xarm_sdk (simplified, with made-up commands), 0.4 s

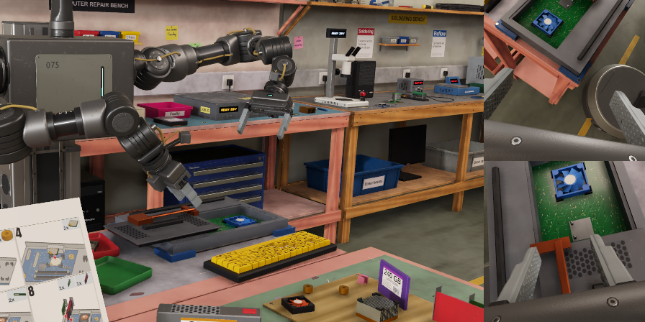R 523 104 887, -2 66 -75, 100 3 0, 57. L 394 426 1002, 30 -60 -74, -90 -44 0, 110. Camera 1819 -773 1327, -76 61 -22, 62 79 5
right.set_servo_cartesian([523.2, 104.1, 886.6, 179.6, -41.6, 92.1])
right.set_gripper_position(437)
left.set_servo_cartesian([394.2, 425.9, 1002.3, 180.0, -42.0, -63.7])
left.set_gripper_position(850)

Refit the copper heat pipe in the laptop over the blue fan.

right.set_servo_cartesian([510.2, 17.7, 899.9, 179.8, -39.0, 92.1])
left.set_servo_cartesian([394.1, 425.8, 1002.3, 180.0, -41.9, -63.6])
